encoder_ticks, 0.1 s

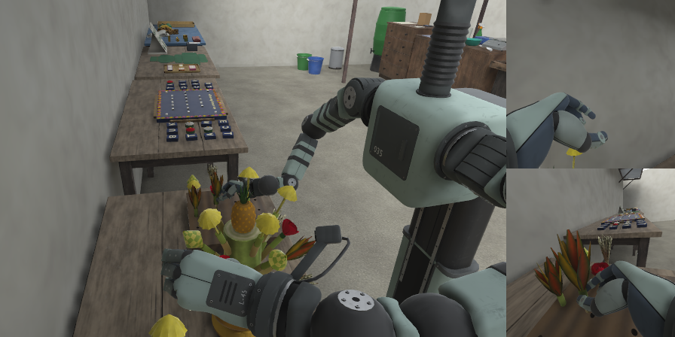R joints 3 58 120 97 -58 54 -48, 444 -445 814, 84 0 -54, -2 -100 -2, 2, tips 13 28 104, 14 48 105, 5 37 57, -8 34 51. L joints 125 67 42 85 -15 -28 -32, 610 292 1213, 27 -82 -50, -87 2 -50, 16, tips 13 -19 104, 13 -59 105, 6 -36 62, -9 -33 55. Torso joints 798. Base. Camera 626 618 1513, -25 -85 -47, -96 26 3
2085,2711,3419,3148,1384,2662,1502,2,13,28,104,14,48,105,5,37,57,-8,34,51,3468,2808,2529,3014,1876,1725,1688,16,13,-19,104,13,-59,105,6,-36,62,-9,-33,55,798,0,0,2048

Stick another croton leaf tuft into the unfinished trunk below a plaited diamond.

2073,2723,3393,3149,1373,2524,1568,0,13,36,102,15,40,102,5,37,55,-8,34,49,3468,2808,2529,3013,1876,1725,1688,16,13,-19,104,13,-60,105,5,-37,62,-9,-33,55,798,0,0,2048
